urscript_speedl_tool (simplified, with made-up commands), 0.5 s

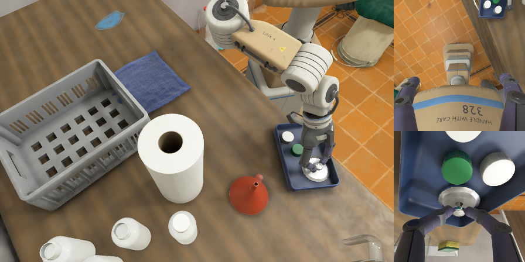R 309 661 234, 28 87 -40, 82 -1 57, 17, tips 0 -18 145, 0 16 145. L 413 307 547, 0 100 0, -98 0 -18, 126, tips 0 75 146, 0 -74 147. Camera 696, -2 89 45, 100 2 0

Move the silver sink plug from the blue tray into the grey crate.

right: speedl(in_tool([-0.037, -0.011, -0.086, 0.00, 0.00, 0.00]), a=5)
right: rq_move(251)
right: set_thumb([0.000, 0.003, -0.001])
right: set_index([0.000, -0.002, -0.001])
left: speedl(in_tool([0.000, 0.000, 0.000, 0.00, 0.00, 0.00]), a=5)
left: rq_move(0)
left: set_thumb([0.000, 0.000, 0.000])
left: set_index([0.000, 0.000, 0.000])
